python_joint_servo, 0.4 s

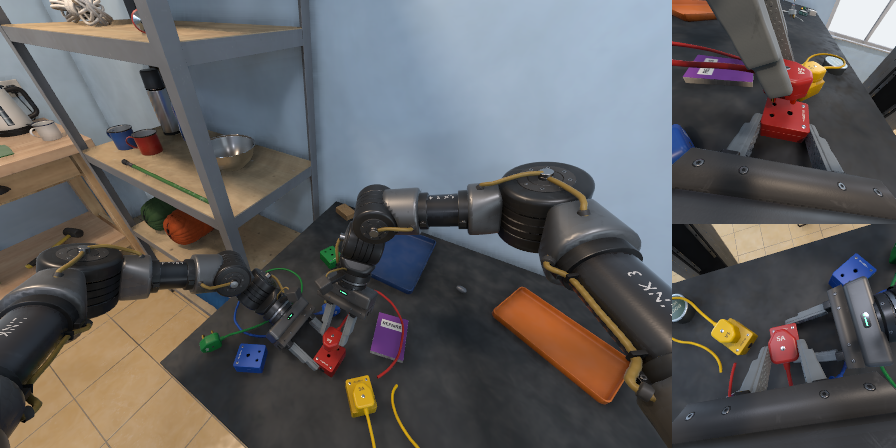R joints 91 6 -107 88 -61 29 -153, 424 18 888, -44 25 -86, 51 86 0, 37. L joints 71 30 -106 88 -32 40 -146, 416 46 819, -46 -77 -45, -86 51 0, 59. Torso joints 724. Base. Camera 135 4 1430, 77 3 -64, 4 -100 0
right.servo_j([1.592, 0.098, -1.861, 1.543, -1.059, 0.510, -2.672])
right.gripper.move(0.037)
left.servo_j([1.231, 0.517, -1.858, 1.533, -0.560, 0.706, -2.554])
left.gripper.move(0.059)
torso.move(0.724)
base.move(0.000, 0.000, 0.000)

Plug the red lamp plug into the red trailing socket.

right.servo_j([1.585, 0.094, -1.862, 1.543, -1.053, 0.500, -2.669])
right.gripper.move(0.001)
left.servo_j([1.230, 0.517, -1.859, 1.531, -0.560, 0.705, -2.556])
left.gripper.move(0.050)
base.move(0.000, 0.000, -0.001)
